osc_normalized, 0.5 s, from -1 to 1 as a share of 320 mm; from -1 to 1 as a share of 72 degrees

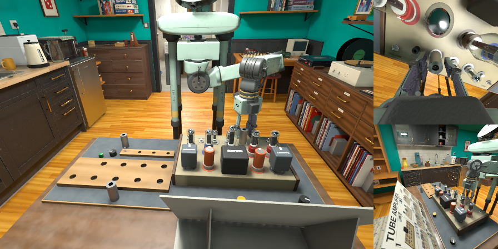R 542 174 116, 0 0 -100, 34 -94 0, 40. Base. Camera 1203 -13 514, -88 -4 -48, -4 100 -2

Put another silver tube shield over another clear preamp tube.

[0.014, -0.026, 0.215, 0.001, -0.002, 0.007, 0.33, 0.000, 0.000, 0.000]
